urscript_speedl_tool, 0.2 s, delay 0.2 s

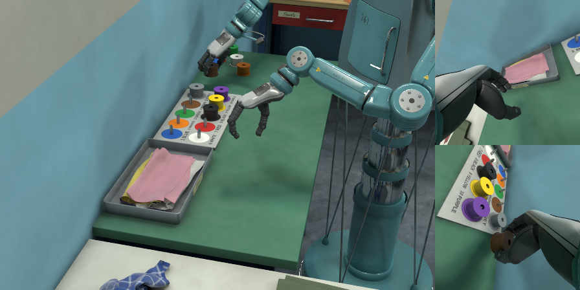R -4 836 1991, -28 91 29, -71 1 -70, 41, tips 15 17 124, 21 73 125, 4 72 125. L 92 769 1426, -12 99 -5, 93 13 33, 50, tips 15 -15 124, 21 -79 125, 4 -79 125. Base. Camera 917, 1 49 87, 100 -2 0

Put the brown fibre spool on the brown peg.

speedl(in_tool([0.053, 0.142, -0.025, 0.06, 0.01, 0.10]), a=5) # right
rq_move(185) # right
set_thumb([0.000, 0.000, 0.000]) # right
set_index([0.000, 0.000, 0.000]) # right
set_middle([0.000, 0.000, 0.000]) # right
speedl(in_tool([0.000, 0.000, 0.000, 0.00, 0.00, 0.00]), a=5) # left
rq_move(122) # left
set_thumb([0.000, 0.000, 0.000]) # left
set_index([0.000, 0.000, 0.000]) # left
set_middle([0.000, 0.000, 0.000]) # left
set_base([0.000, 0.000, 0.00])
